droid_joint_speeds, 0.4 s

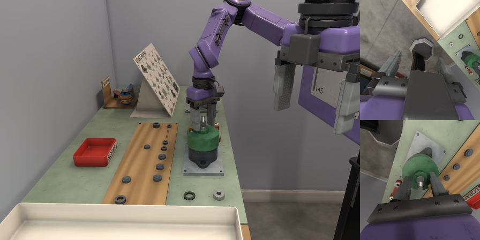R joints 126 41 52 116 -47 -81 148, 442 -153 123, 0 0 -100, 89 45 0, 50. L joints 151 68 61 118 73 135 -159, 374 282 332, 0 0 -100, 38 -92 0, 94. Torso joints 776. Base. Camera 616 648 500, -11 -91 -41, -99 14 -3

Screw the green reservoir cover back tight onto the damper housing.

[-0.31, 0.14, 0.35, 0.01, -0.10, -0.28, -1.73, 0.47, 0.00, 0.01, 0.00, 0.01, 0.00, 0.00, 0.00, 0.00, 0.002, 0.000, 0.000, 0.000]
